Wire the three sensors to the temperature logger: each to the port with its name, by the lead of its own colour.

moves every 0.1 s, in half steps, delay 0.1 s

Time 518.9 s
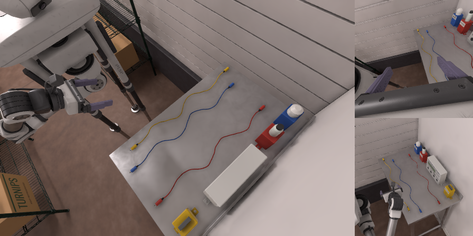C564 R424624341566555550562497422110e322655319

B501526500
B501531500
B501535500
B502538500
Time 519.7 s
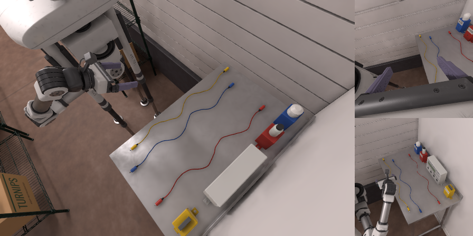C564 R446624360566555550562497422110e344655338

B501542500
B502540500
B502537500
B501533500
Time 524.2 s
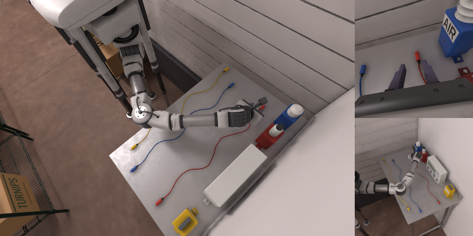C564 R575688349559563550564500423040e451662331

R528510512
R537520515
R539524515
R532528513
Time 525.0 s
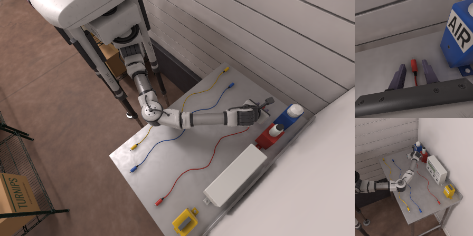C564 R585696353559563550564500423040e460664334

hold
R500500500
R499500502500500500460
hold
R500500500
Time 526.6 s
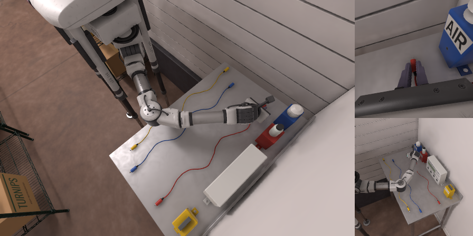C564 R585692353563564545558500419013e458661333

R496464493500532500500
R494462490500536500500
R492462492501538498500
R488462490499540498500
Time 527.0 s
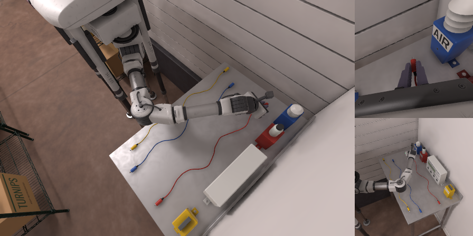C564 R584684352572563528537500407008e451649331

R483462487500540500500
R479464486500538500500
R473470484500538500500e473418515
R469476483500538500500e473438513
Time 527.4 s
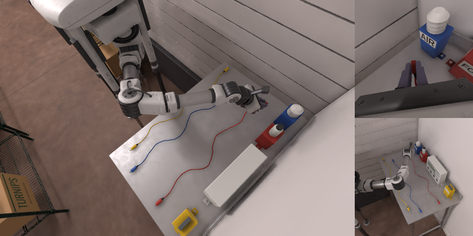C564 R580678350577563508510499401013e446631333

R468482481500540500500e476468506
R467488476500540500500e478494498
R466494472500540500500e481514493
R467498468500540500500e486522492
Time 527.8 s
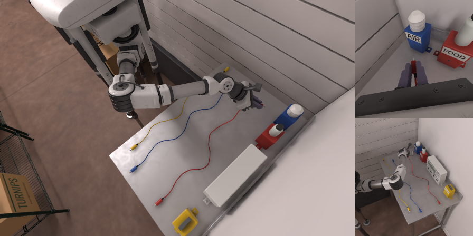C564 R573675345576563486483499401013e441628334

R472504465500540500500
R475510462500540500500
R482516462500538500500
R486522463500538500500
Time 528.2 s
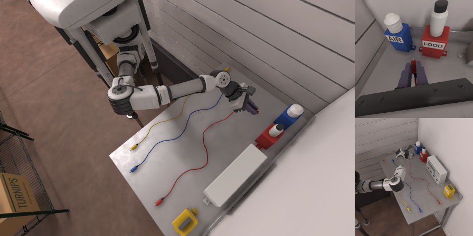C564 R568677337569564466456500410013e441630333

R493526465498540499500
R497528468498538499500
R499528473498536499500
R502528478500530500500
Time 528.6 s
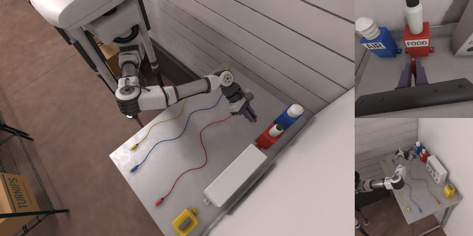C564 R567682331558563449434500425013e448632333

R505528483500524500500
R506528485500516500500
R503520490500508500500
hold
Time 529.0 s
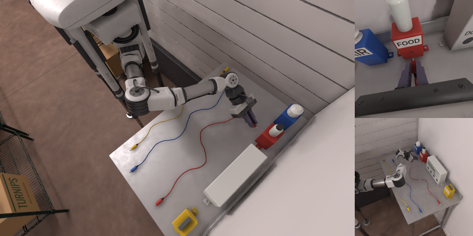C564 R568688328551563442425500434013e453635334

R501500498
hold
R502500499500502500500
R510502493500504500500e513498504
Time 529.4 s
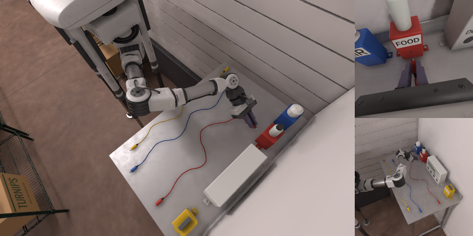C564 R568688327551563442425500434013e453636334

R520506487500506500500e523500506
R521504485
R514502487
R510500488
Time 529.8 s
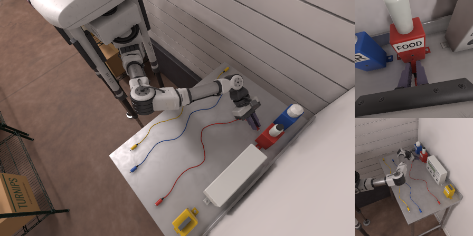C564 R571689325549564441423500436013e457636335

R510500488
R511500489
R510500486
R513498485
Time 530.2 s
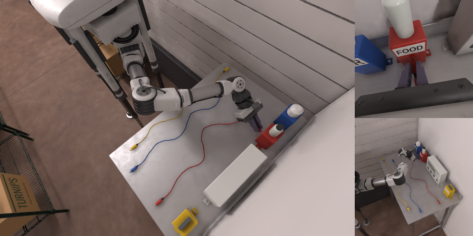C564 R573689323549564441423500436013e458637335

R513496485
R511496484
R510496486
hold
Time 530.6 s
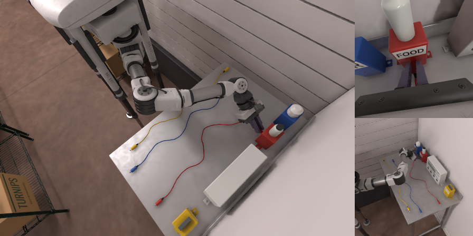C564 R574689322548565442423500436013e459637336

hold
R504498495
R498498499
R498498501
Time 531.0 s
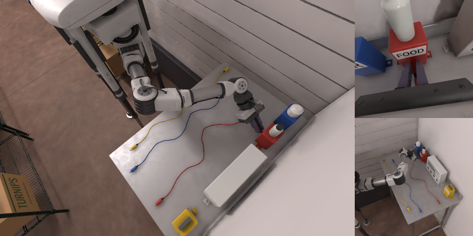C564 R574689322549564441423500436013e459637335

hold
hold
R498496501498500499527
hold
hold
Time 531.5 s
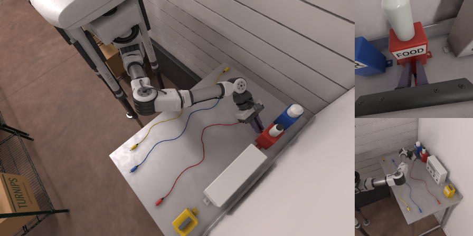C564 R574689322550563441424500436013e458637335

hold
hold
hold
hold
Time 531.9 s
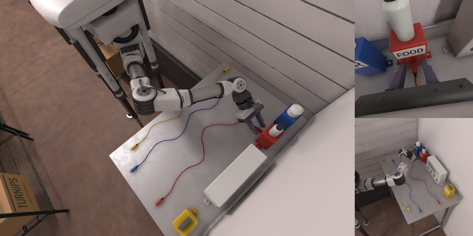C564 R574689322550563441423500436040e458637335

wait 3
R489484503
R474468505500502500500
R452458499500508500500
R435458486502516501500
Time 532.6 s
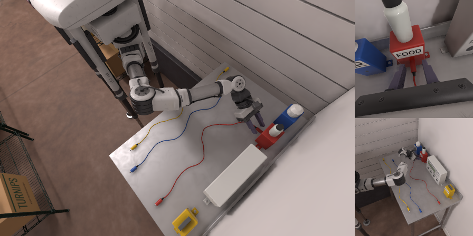C564 R570684323549563440423500436040e454633335

R418466473502528501500e453468497
R409472462500536500500e454468500
R406480457498538499500e456474500
R406486451500540500500e458478501
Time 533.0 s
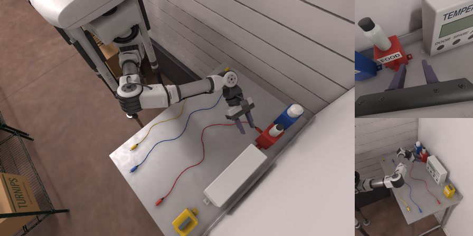C564 R556678318539563433413500450040e447629334

R406490449500540500500e459492497
R409492447500540500500e461520489
R409496447500540500500e460524489
R410498444500540500500e464512494
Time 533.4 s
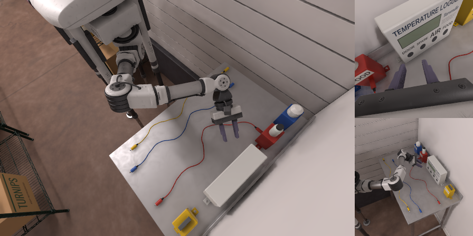C564 R534676306517563425402500479040e436629333

R410496442499540502500
R410498442499540502500
R413500440500538500500
R415500439498538499500
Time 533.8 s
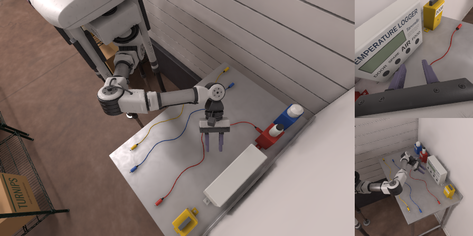C564 R516676294495564423400500507040e429629332

R415502439498540499500e480488505
R417504439500540500500
R418504437500540500500
R420508436500538500500
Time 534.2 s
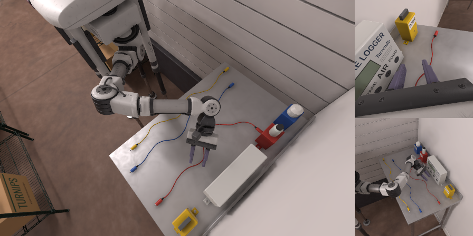C564 R499676281474564427406500534040e425628333

R422510437500538500500
R424512437499538502500
R424514437498540501500
R428518438498538499500
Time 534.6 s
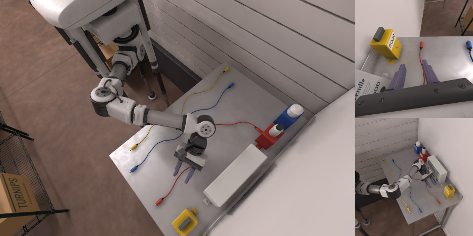C564 R483679268455564437419500558040e425632332

R433524442500534500500
R440526448500528500500
R452530457498516501500
R466530467498508499500
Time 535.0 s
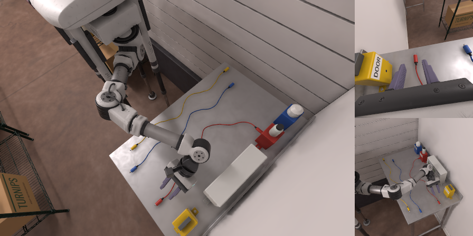C564 R470684256442564449434500575040e426637331

R482520483500502500500
R493508494
hold
hold
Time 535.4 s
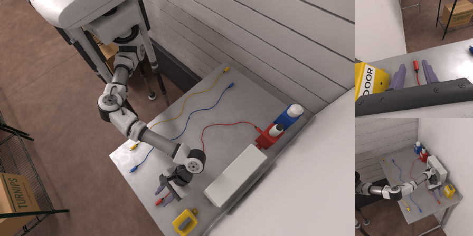C564 R467687253441564450436500577040e426639330

R495512496
R491526493
R488538492
R488538492
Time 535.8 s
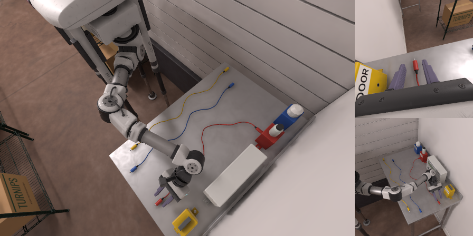C564 R465692252441564450436500576040e425641330

R490534493499500502500
R493528494
R497520497
R496514499
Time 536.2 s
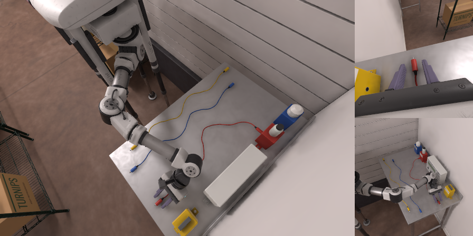C564 R463698251440563450436500577040e425644329

R498508499
hold
R500502500500500500460
hold
hold
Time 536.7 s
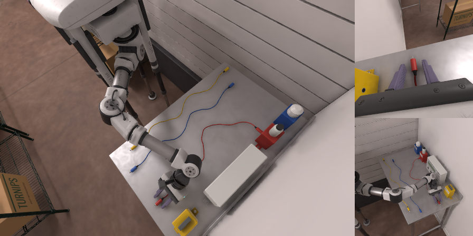C564 R463698251440563450436500577040e425644329

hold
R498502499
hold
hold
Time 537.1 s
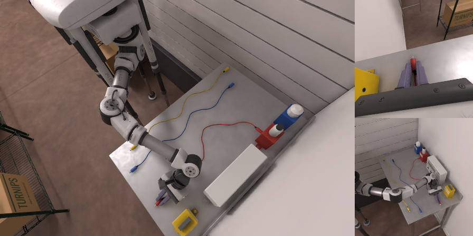C564 R463698251441563450436500576013e425644329

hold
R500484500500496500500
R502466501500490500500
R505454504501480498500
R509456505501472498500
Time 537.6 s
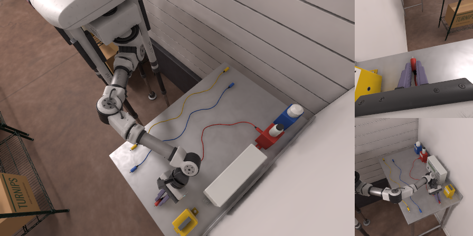C564 R464693251444563446430500572013e421640330

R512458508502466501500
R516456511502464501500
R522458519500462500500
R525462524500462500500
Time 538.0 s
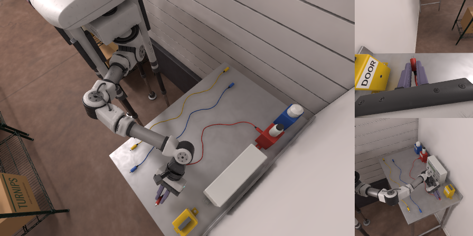C564 R467684253460563433414500552013e412633333

R529468529500460500500
R533474532502460501500
R536480533502460501500
R540484534502462499500
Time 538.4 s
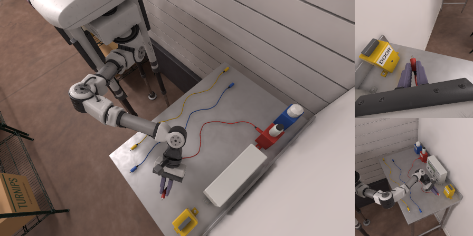C564 R473678260480563425403500526013e403628337

R542488537501462498500
R544492537500460500500
R544496535500460500500
R549500534502460501500
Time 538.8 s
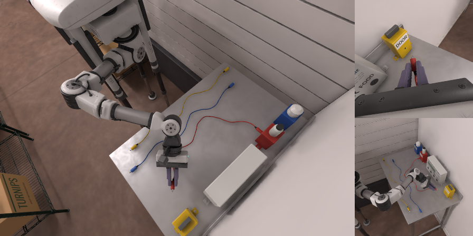C564 R482676267501563422400500498013e396627340

R551504533502460499500
R550506529500460500500
R551510527500462500500
R553516525500460500500
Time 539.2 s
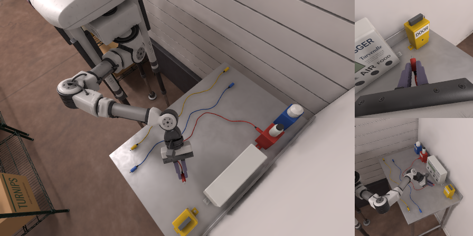C564 R493677274523563426404500471013e393629341

R553522519502460499500
R548528514501462498500e495518496
R542530507500464500500e497520495
R533532501500468500500e497522495
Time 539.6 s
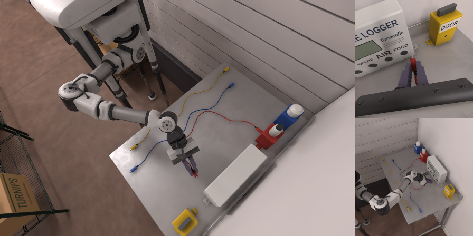C564 R503682277542563434416500446013e392633340

R526536495502476501500e502524492
R521538491500484500500e509522490
R514526494
hold
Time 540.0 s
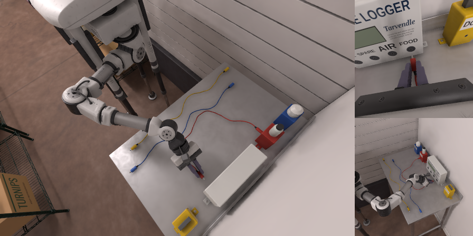C564 R507688276550563440423500436013e393637338

hold
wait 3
R499500498
hold
hold
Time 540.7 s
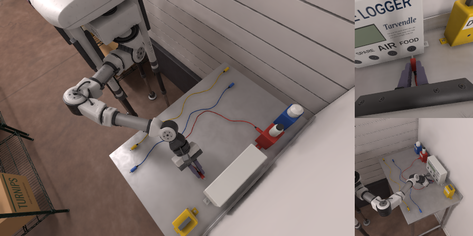C564 R507688275550563440423500436013e393637338

hold
R501500498505500504500
R504498495510500507500
R504498493512500510500
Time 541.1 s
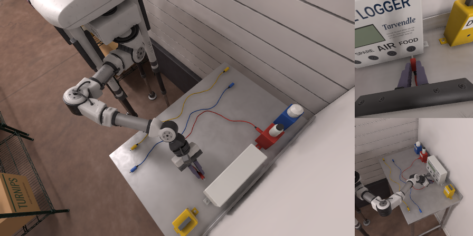C564 R507689275549564441423500436013e394637338

R504498493512500510500
R504498493512500510500
R506498493512500510500
R506500493512500510500
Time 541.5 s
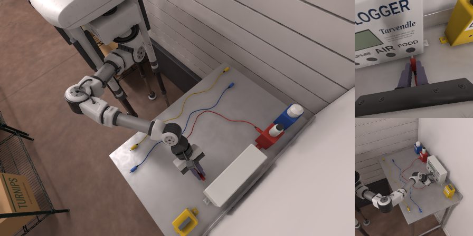C564 R508688274544573448423500436013e400632337

R506500493510500509500
R506500493507500506500
R509500490
R510500488
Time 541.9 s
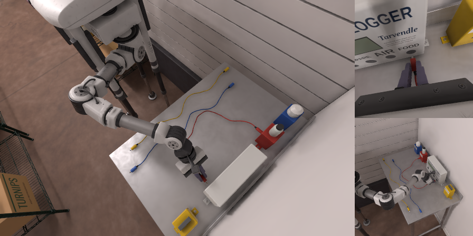C564 R509688272540578452423500436013e404631336

R510500488
R510500488
R511500489
R513498485
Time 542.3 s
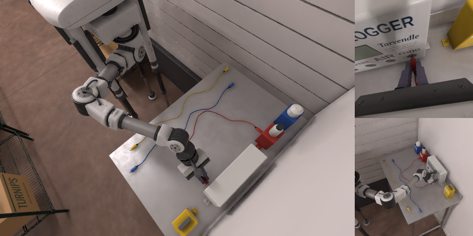C564 R511689270540579453423500436013e407632335

R511498482
R509498484
R508498486
hold
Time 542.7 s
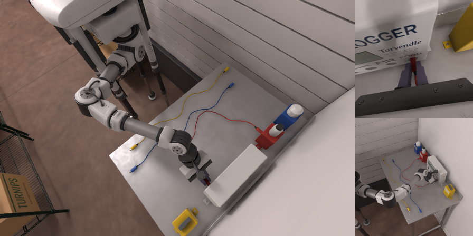C564 R513689269540579454424501435013e408633334

hold
R502498494
R496498501e490490506
hold
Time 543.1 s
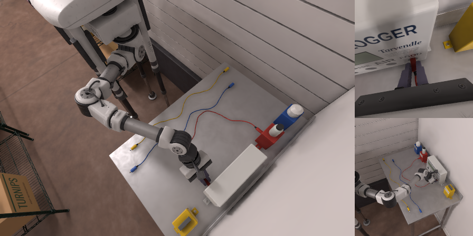C564 R513689269540579453424500436013e408632334

hold
R496496501
hold
R500500500500500500500
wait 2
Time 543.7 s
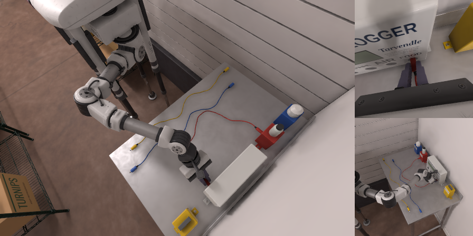C564 R513689269541578453424500435013e408632334

hold
R498500499500500500527
hold
hold
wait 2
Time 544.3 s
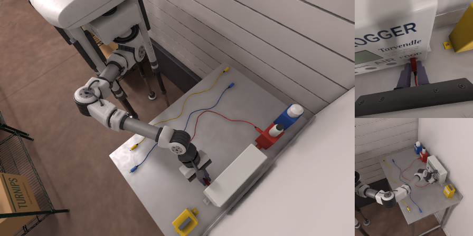C564 R512689269541578452424500435030e407632334

hold
hold
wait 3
R502500501
hold
